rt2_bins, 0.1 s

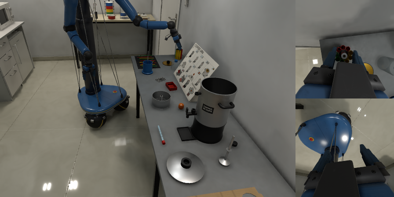R 136 -225 636, -15 3 -99, -9 -100 -2, 94. L 709 422 874, 42 21 -88, 46 -89 0, 52. Base. Camera 1499 -1276 1520, -46 69 -56, 82 57 3

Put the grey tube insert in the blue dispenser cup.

0 128 128 128 128 128 128 0 128 128 128 128 128 128 223 128 128 128
